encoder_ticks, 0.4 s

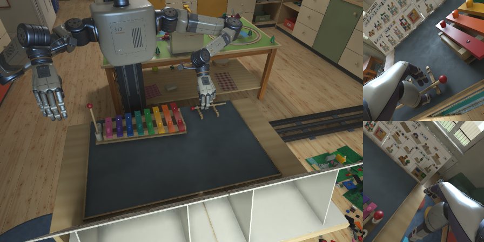R joints 69 62 -38 113 -113 96 -142, 536 -321 251, 0 0 -100, 100 0 0, 96, tips 15 -12 123, 21 106 124, 4 106 125, -13 107 122, -28 104 102. L joints 62 72 -78 132 40 -63 62, 464 246 38, 4 0 -100, -99 14 -3, 24, tips 15 -28 125, 24 -66 125, 6 -66 125, -10 -40 66, -21 -39 59. Torso joints 597. Base. Camera 1250 -183 720, -69 28 -66, 38 93 0
2827,2749,1610,3330,757,3139,432,96,15,-12,123,21,106,124,4,106,125,-13,107,122,-28,104,102,2756,2866,1159,3555,2500,1326,2754,24,15,-28,125,24,-66,125,6,-66,125,-10,-40,66,-21,-39,59,597,0,0,2048

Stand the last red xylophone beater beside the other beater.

2827,2749,1610,3330,757,3139,431,96,15,-12,123,21,106,124,4,106,125,-13,107,122,-28,104,102,2745,2863,1154,3549,2485,1334,2759,6,15,-38,125,24,-57,125,6,-57,125,-10,-40,66,-21,-39,59,597,0,0,2048
